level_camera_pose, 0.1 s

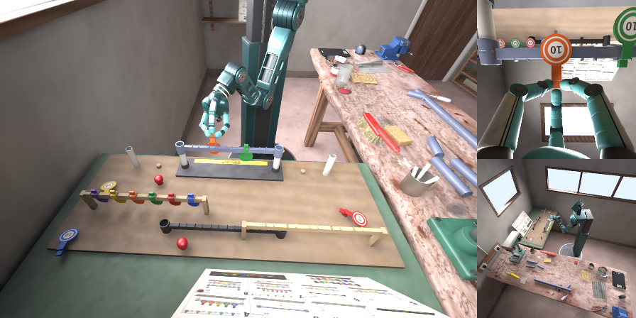R -83 433 558, -6 31 -95, 85 -48 -21, 8, tips 0 -14 152, 13 8 152, -6 3 147. Base. Camera 612, 0 71 71, 100 -1 0
R479608390494531405585452479008t500500500i500500500m500500500 B500500500

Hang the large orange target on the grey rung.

R479609389494530405585451479000t500507497i491494495m500501500
